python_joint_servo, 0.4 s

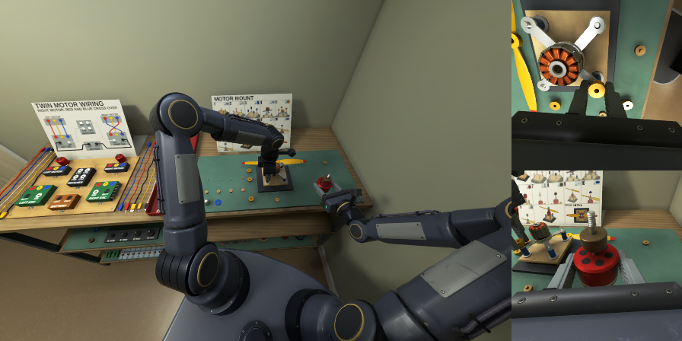R joints 19 42 11 130 -42 -53 -18, 504 -100 132, 78 57 -26, 59 -81 0, 57. L joints 5 42 23 96 -42 58 -30, 490 132 98, 0 0 -100, -94 -33 0, 22. Torso joints 569. Base. Head 20 52. Camera 45 25 716, 58 21 -79, 35 -94 0
right.servo_j([0.338, 0.736, 0.187, 2.265, -0.730, -0.924, -0.308])
right.gripper.move(0.057)
left.servo_j([0.085, 0.739, 0.404, 1.667, -0.742, 1.011, -0.519])
left.gripper.move(0.022)
torso.move(0.569)
base.move(0.000, 0.000, 0.000)
head.move(0.352, 0.901)

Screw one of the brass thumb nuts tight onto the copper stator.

right.servo_j([0.338, 0.736, 0.187, 2.265, -0.730, -0.926, -0.308])
right.gripper.move(0.047)
left.servo_j([0.212, 0.786, 0.593, 1.666, -0.872, 1.089, -1.402])
left.gripper.move(0.000)
head.move(0.350, 0.901)
